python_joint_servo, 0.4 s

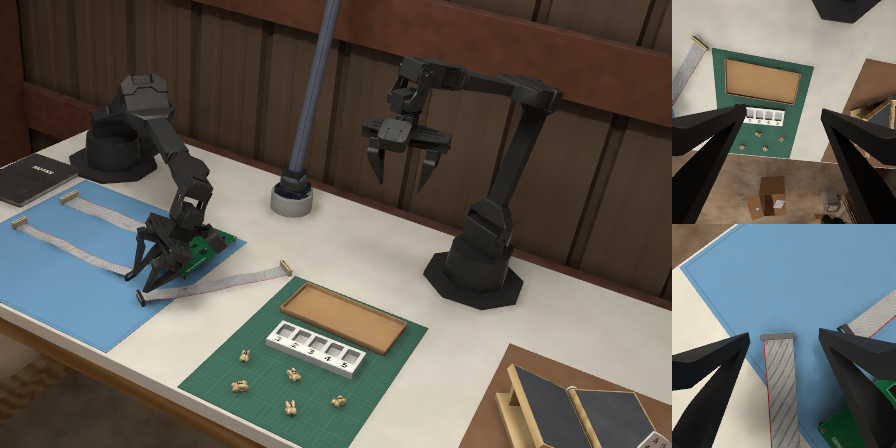R joints 53 52 45 -29 85 -86, 484 -78 848, 37 -31 -88, -62 -78 1, 61. L joints 32 -14 90 -3 104 34, 301 331 1101, 2 4 -100, -4 100 4, 66. Camera 1460 620 1692, -82 -28 -50, -39 92 12
right.servo_j([0.918, 0.914, 0.782, -0.508, 1.477, -1.500])
right.gripper.move(0.061)
left.servo_j([0.555, -0.236, 1.569, -0.046, 1.813, 0.587])
left.gripper.move(0.066)

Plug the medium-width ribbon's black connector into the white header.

right.servo_j([0.918, 0.918, 0.792, -0.509, 1.462, -1.499])
